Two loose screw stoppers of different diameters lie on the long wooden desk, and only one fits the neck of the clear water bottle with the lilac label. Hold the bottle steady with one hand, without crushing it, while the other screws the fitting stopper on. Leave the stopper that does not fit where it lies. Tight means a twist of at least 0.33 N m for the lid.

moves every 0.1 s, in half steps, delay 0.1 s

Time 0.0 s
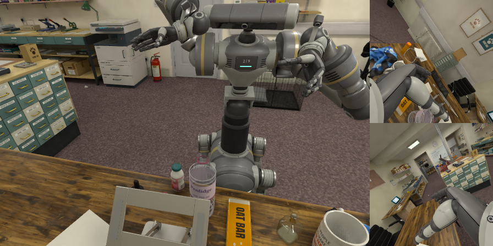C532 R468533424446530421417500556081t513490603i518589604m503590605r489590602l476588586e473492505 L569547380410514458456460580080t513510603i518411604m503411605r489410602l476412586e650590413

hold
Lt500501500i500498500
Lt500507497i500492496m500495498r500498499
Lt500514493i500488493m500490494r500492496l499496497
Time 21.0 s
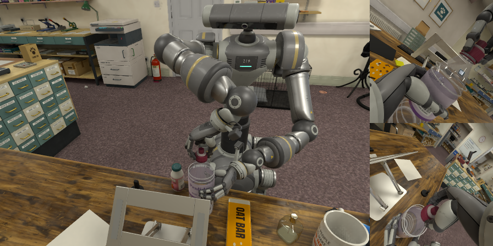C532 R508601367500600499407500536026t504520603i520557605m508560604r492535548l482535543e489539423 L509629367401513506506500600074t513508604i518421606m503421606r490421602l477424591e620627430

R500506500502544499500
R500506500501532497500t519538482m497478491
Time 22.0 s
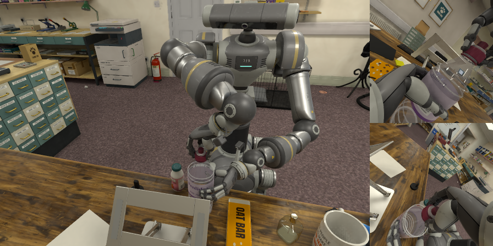C532 R508601367500600499421500562026t505520603i521556604m506561605r492536547l482535543e491542421 L510629367401513506506500600074t513509604i518422606m503422606r490422602l477425591e620626430

R501508497502524499500
R503508497501516497500
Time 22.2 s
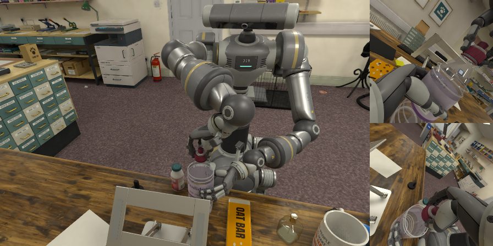C532 R508601367499600500426499568026t505520603i521556604m506561605r492536547l482535543e493543420 L510629367401513506506500600073t512508604i518422606m503422606r490422602l477425591e620626430

Lt501490502m500506499
hold
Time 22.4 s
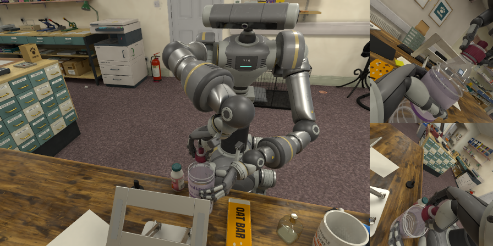C532 R508601367500600500428500569026t505519603i520556604m506560605r492536547l482535543e493543420 L509629367401513506506500600073t512507604i518422606m503422606r490422602l477425591e620626430

hold
Rt516531488i497486495m499482493
Rt506511498i499495499m499494498
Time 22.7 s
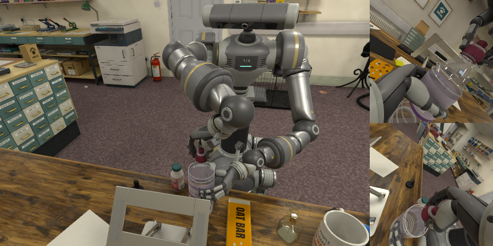C532 R508601367500600500428500569027t505519603i520556604m506560605r492536547l482535543e493543420 L509629367401513506506500600072t512507604i518422606m503423606r490422602l477425591e620626430

Rt500499500i500501500m499500500
R500508500500504500500m499500500
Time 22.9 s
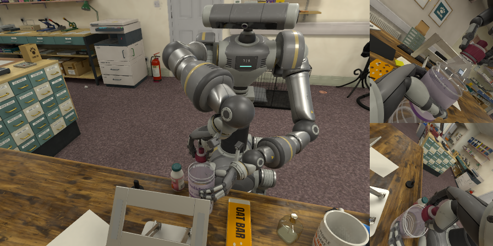C532 R508601367500600500428500569029t503518603i521557605m506561605r492536547l482535543e493543420 L509629367401513506506500600072t512507604i518422606m503423606r490422602l477425591e620626430

Rt503500500i500501500m500501500
Rt503500500i500501500
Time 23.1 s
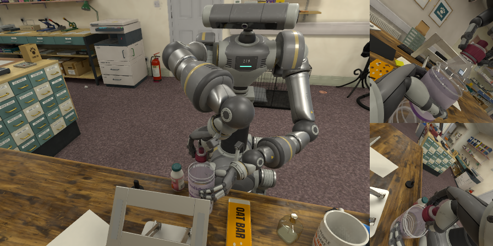C532 R508601367499600500429499570030t503517603i521558605m506562605r492536547l482535543e493543420 L509629367401513506506500600072t512507604i518422606m503423606r490422602l477425591e620627430

R502506499499502498500t502498500i500503500m500503500 Lt502490503i499502501r499503500
R502502499t504493500i500508500m500506500r500500501l500499502
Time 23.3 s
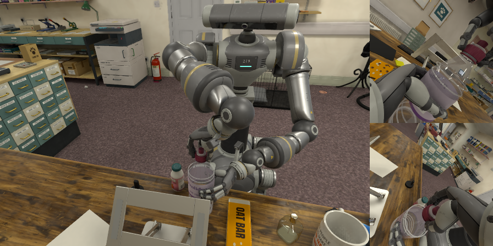C532 R508602367500600500429500571032t505516603i521559605m506564605r492536547l482535543e493543420 L509629367401513505505500600073t512508604i518422606m503423606r490422602l477425591e619627430

R500492500t506491501i499513501m499510501r500497503
R500480500t506491501i499514500m499511500r500498505l501498505e508480504
